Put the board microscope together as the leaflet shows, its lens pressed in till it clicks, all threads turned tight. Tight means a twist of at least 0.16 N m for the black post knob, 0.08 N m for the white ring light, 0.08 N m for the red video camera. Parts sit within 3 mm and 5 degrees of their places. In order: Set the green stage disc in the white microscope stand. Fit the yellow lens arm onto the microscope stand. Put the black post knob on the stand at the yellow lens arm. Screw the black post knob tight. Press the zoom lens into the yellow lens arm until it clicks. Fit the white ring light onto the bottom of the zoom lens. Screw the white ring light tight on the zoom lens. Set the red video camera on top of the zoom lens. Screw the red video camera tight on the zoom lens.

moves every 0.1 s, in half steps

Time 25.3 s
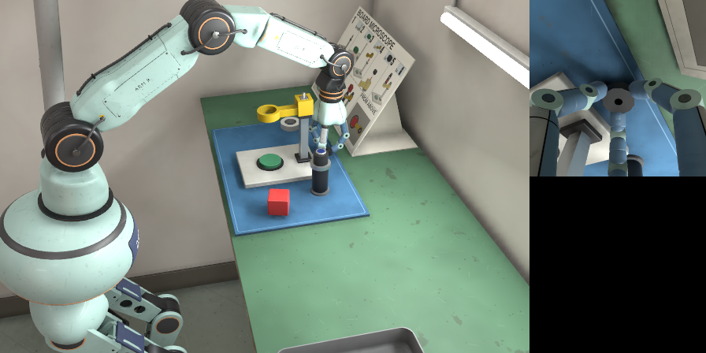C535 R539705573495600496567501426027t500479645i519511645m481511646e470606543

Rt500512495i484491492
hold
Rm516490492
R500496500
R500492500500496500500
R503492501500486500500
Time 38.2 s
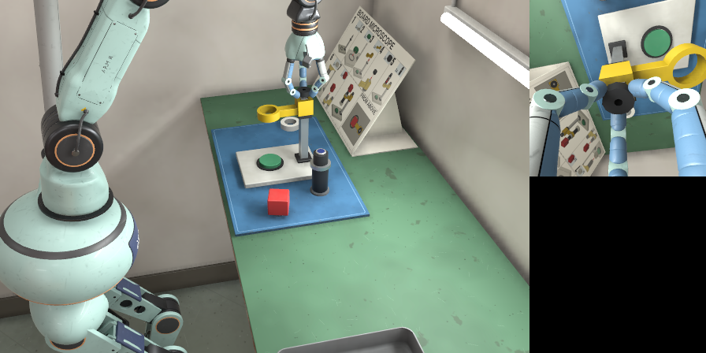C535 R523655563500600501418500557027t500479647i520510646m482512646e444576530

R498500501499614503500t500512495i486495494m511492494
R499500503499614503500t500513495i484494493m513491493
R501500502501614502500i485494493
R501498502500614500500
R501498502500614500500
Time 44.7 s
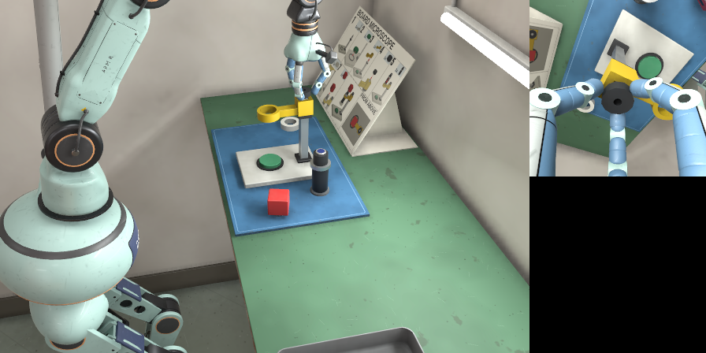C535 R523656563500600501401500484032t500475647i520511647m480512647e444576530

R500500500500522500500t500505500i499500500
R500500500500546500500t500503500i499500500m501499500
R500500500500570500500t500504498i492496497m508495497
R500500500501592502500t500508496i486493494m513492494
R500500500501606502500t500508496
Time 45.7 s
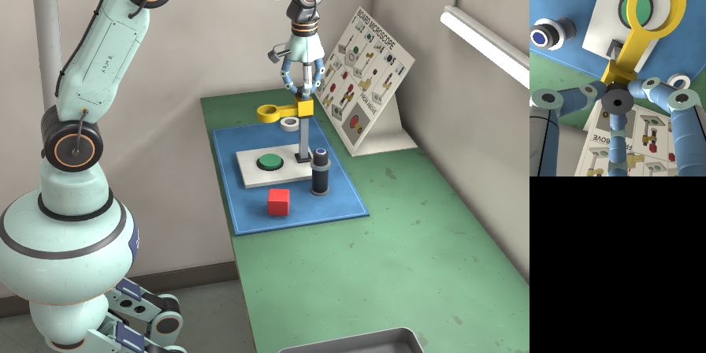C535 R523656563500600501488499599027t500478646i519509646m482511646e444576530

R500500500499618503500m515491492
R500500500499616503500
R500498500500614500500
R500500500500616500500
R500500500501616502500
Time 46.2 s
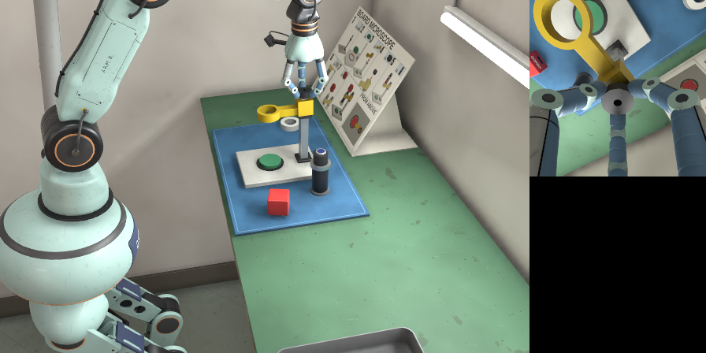C535 R523656563500600501589499546027t500478646i519509646m482511646e444576530

R500498500501616502500
R500500500501614502500
R500500500501614502500i482495492m515492493
R500498500501616502500
R500500500500616500500
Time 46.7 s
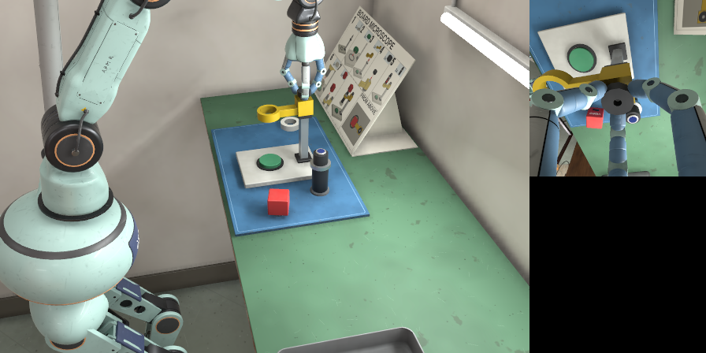C535 R523656563500600501587501451027t500478646i519510646m482511646e444576530

R500500500500616500500
R500498500501616502500
R500500500501614502500
R500500500501616502500
R498498501501616502500
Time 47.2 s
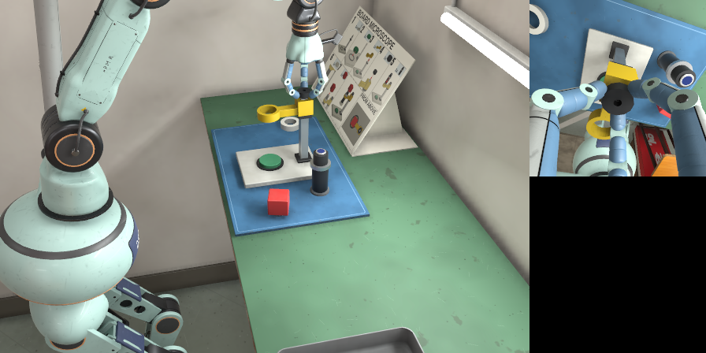C535 R523656563500600501485501401027t500479646i519510646m482511646e444576530

R500500500499616503500
R500500500498612501500
R498498501500586500500
R498500501500556500500
R500500500500530500500
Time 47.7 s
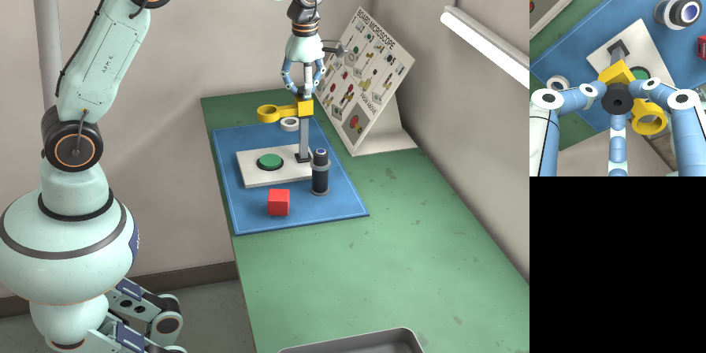C535 R523656563500600501419500441027t500479646i519510646m481511646e444576530

hold
hold
R498500501500498500500t500507497i486496494m512494494
R498498501500492500500t500502499i495499498m504498498
R500498500500470500500t500499500i501501500m499501500
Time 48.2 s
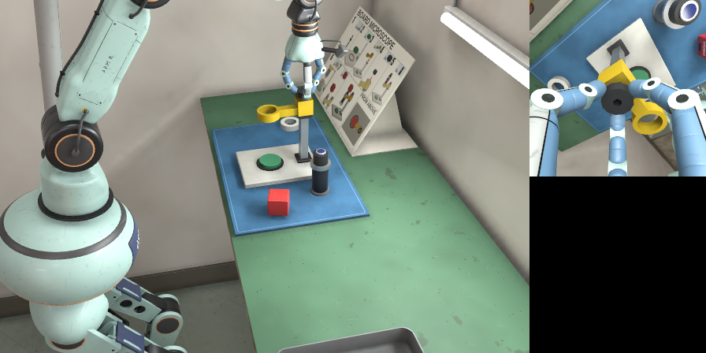C535 R523656563500600501422501438028t500478646i519510647m480511647e444576530

R500500500500442500500t500497500i503502500m498502500
R498500501500416500500t500495500i504502500m496503500
R498500501501400497500t500494500i506503500m495504500
R500500500501392497500t500496500i504503500m496503500
R500500500500392500500m498501500
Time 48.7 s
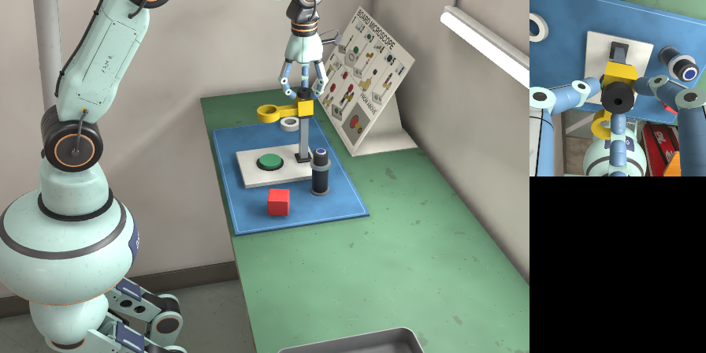C535 R523656563500600501497501400042t500471646i525514647m475515647e444576530

R502500499500392500500
R502500499499390498500
R500500500501390497500
R498500501500392500500
R500500500500394500500
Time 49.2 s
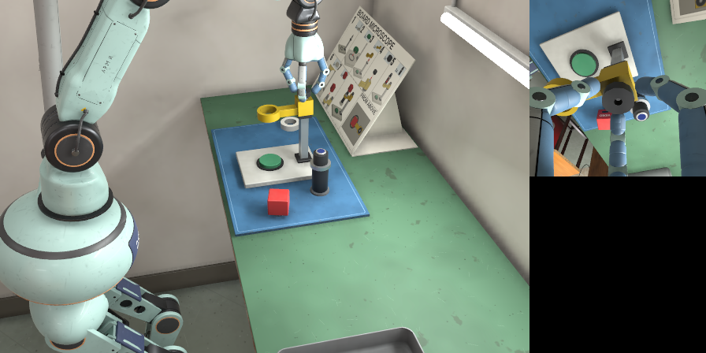C535 R523656563500600501579500438042t500471646i525515647m475515647e444576530

R500500500500390500500
R500500500499392498500
R500500500501392497500
R500500500502390499500
R500500500500390500500
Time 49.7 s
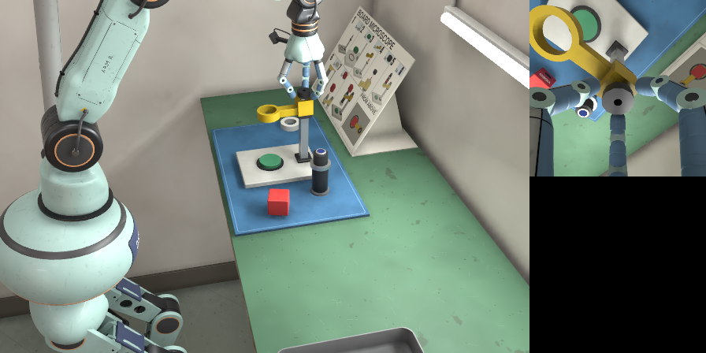C535 R523656563500600501589499546042t500471646i525515647m475515647e444576530

R500500500499390498500
R500500500499392498500
R500500500499390498500
R500500500500392500500
R500500500500392500500
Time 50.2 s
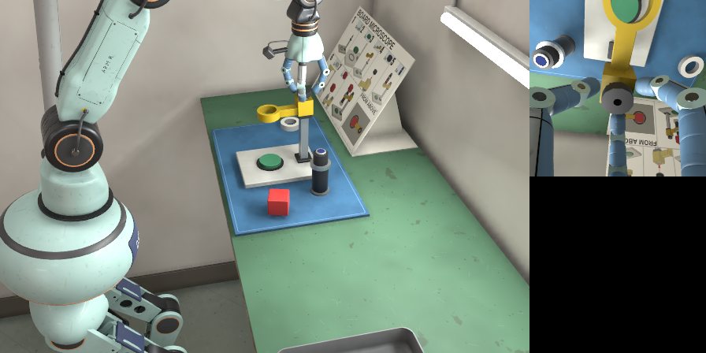C535 R523656563500600501516499599042t500471646i525515647m475515647e444576530

R500500500499390498500
R500500500499392498500
R500500500499390498500
R500500500502390499500
R500500500502392499500
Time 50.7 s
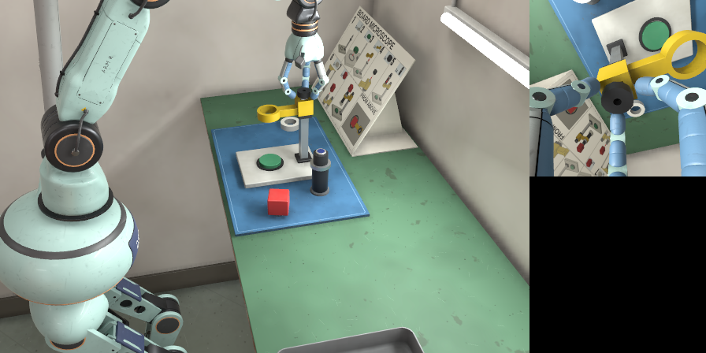C535 R523656563500600501417499555042t500471646i525515647m475515647e444576530

R500500500499394498500
R500500500499394498500
R500500500499416498500
R500500500500446500500
R500500500500472500500
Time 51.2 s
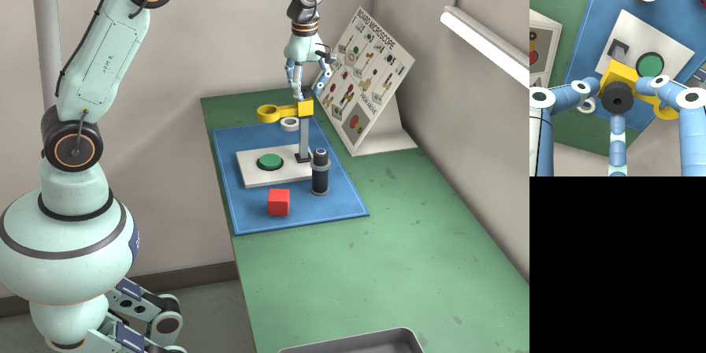C535 R523656563500600501401500483042t500471646i525515647m475515647e444576530

hold
hold
R500500500500502500500t500505500i495497500m504497500
R500500500500506500500t500510500i491495500
R500500500500514500500t500507500i496497500m504497500
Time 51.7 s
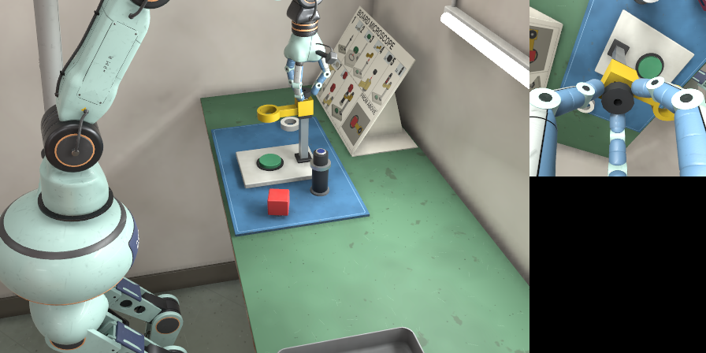C535 R523656563500600501401500485032t500477647i520512647m478512647e444576530

R500500500500524500500t500504500i495497500m505498500
R500500500500544500500t500498500i499500500m505498500
R498500501501568502500t500503499i496498498m503499499
R498500501501592502500t500508497i490496495m507495496
R500500500500608500500t500513495i484493492m512492493
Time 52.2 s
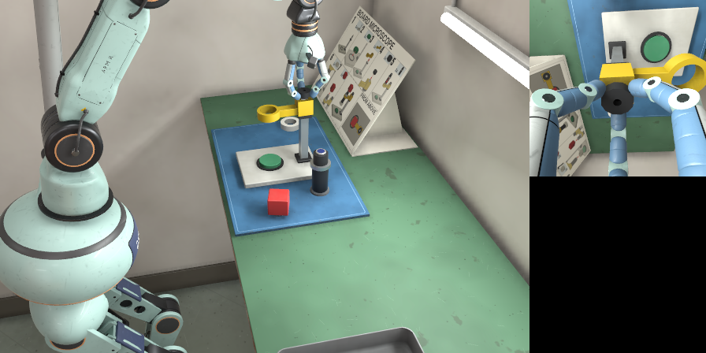C535 R523656563500600501411500546028t500478646i520510646m482512646e444576530

R500500500500614500500t500513495i483492492m514491492
R501500502501614502500
R501498502501616502500i484493493
R500498500501614502500m513491493
R500500500501614502500
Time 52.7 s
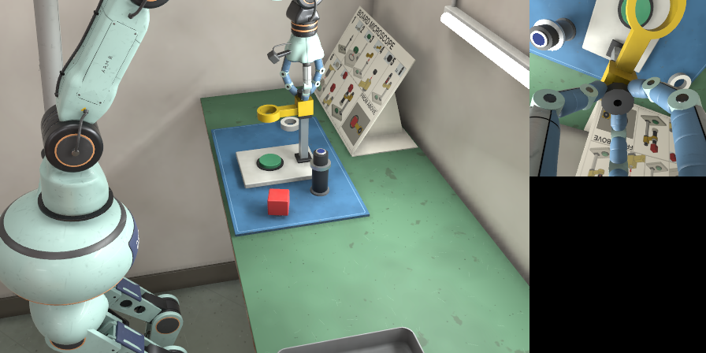C535 R523656563500600501489499599027t500479646i519509646m482512646e444576530

R500500500499616503500
R501498502499616503500
R500500500501616502500
R500500500500616500500
R500500500500614500500
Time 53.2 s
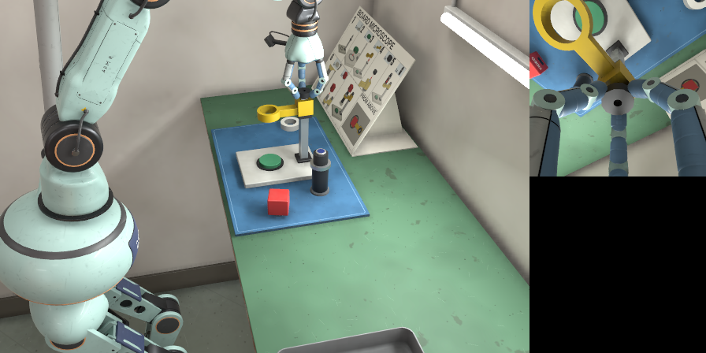C535 R523656563500600500589500546026t500479646i519509646m482512646e444576531

R502500499501614502500
R502500499501616502500
R500500500500614500500
R500500500500616500500i484494492
R500500500501618502500
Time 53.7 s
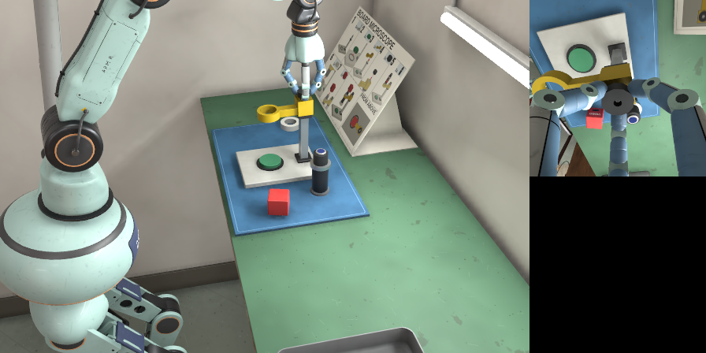C535 R523656564500600501581500442026t500479646i519510646m482512646e444576530

R499500498501616502500
R499500498501614502500
R500500500500614500500
R500500500498616501500
R498498501499616503500
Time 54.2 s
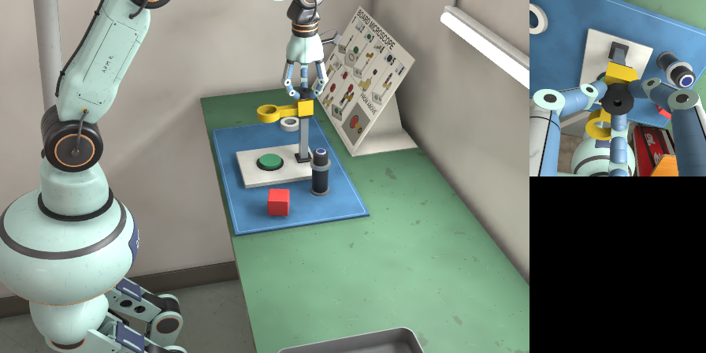C535 R523656563500600501485501401026t500479646i519510646m482512646e444576530

R498500501501618502500
R498500501500612500500
R498498501500586500500
R498498501500556500500i483495493
R498500501500528500500
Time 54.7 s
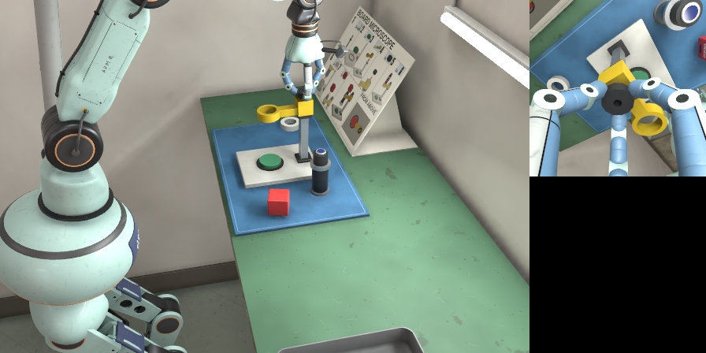C535 R523656563501600501421501439027t500479646i519510646m482512646e444576530

R498500501500510500500
hold
hold
R498498501501496502500t500509496i487496495m510494495
R498498501500490500500t500503499i496499499m503498499
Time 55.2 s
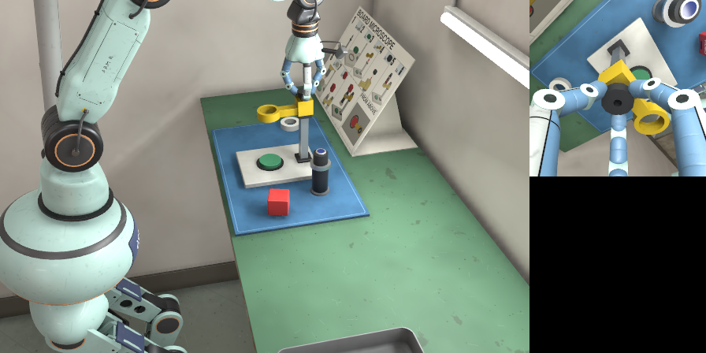C535 R523656563500600501419501441027t500479646i519510646m481512646e444576530

R498500501500468500500t500499500i501500500m499501500
R498500501500440500500t500497500i503501500m498502500
R498500501500416500500t500495500i504502500m496503500
R500500500499398498500t500494500i506504500m494503500
R500500500499390498500t500495500i504503500m496501500
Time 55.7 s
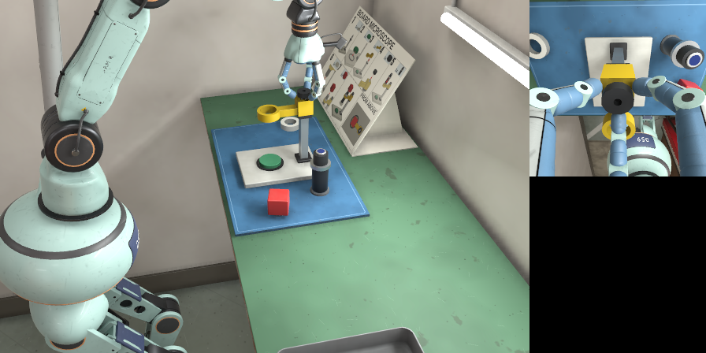C535 R523656563500600501477501403040t500472647i524513647m476515646e444576530

R500500500500392500500
R500500500502390499500
R500500500502390499500
R500500500499390498500t500501500
R500500500499390498500
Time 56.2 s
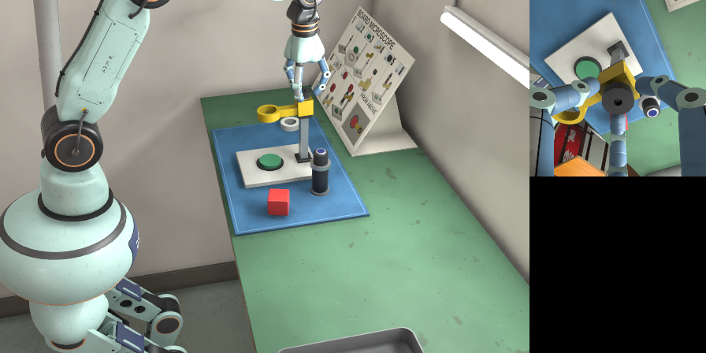C535 R523656563500600501573500432042t500471647i525514647m475515646e444576530

R500500500500390500500
R500500500500392500500
R500500500499392498500
R500500500501390497500
R500500500500390500500
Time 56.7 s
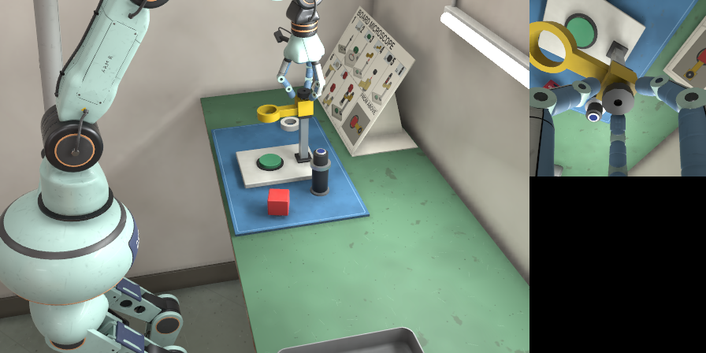C535 R523656563500600501596499529042t500471647i525514647m475515646e444576530

R502500499500390500500
R501500502500392500500
R500500500499392498500
R500500500499390498500
R500500500499390498500
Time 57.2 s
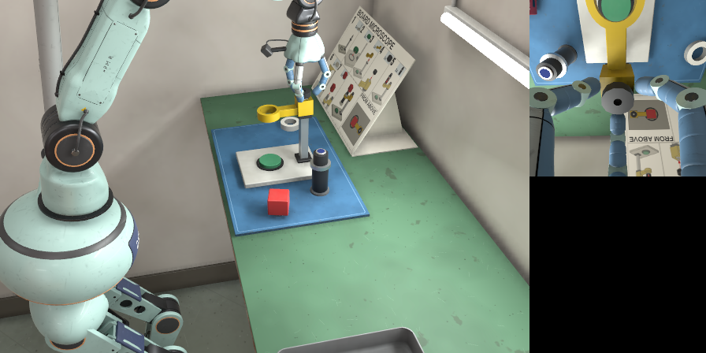C535 R523656563500600500524499597042t500471647i525514647m475515646e444576530

R500500500500392500500
R500500500500390500500
R500500500502390499500
R500500500501390497500
R500500500499392498500
